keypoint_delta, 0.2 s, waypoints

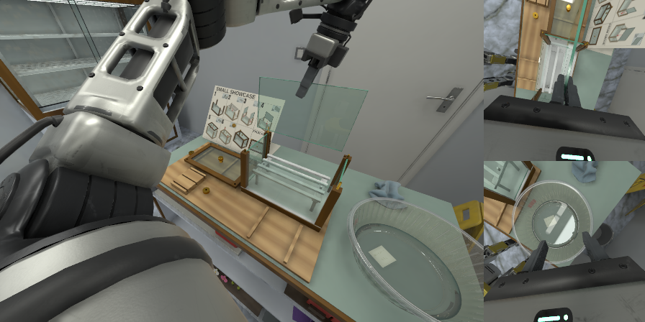R 481 243 148, -6 95 30, 98 0 20, 67. L 156 129 448, -23 96 16, 57 0 82, 4. Base. Head 47 39. Camera 514, 0 63 78, 100 0 0

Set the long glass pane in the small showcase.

R500500500500499499500500499 L529500526499500496504500504 B500500500 E500500
